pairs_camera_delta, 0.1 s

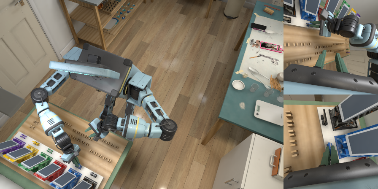R -406 439 1309, 25 83 49, -42 55 -72, 4. L -312 228 1231, -71 37 59, -57 -81 -18, 30. Base. Camera 1417, -1 -51 -86

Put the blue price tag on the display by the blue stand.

R: position x=-2 y=+2 z=+3 grip=-4 | L: rotation rx=+0.0 ry=-0.1 rz=+0.0 | base forward=+0 left=+0 turn_left=+0.0
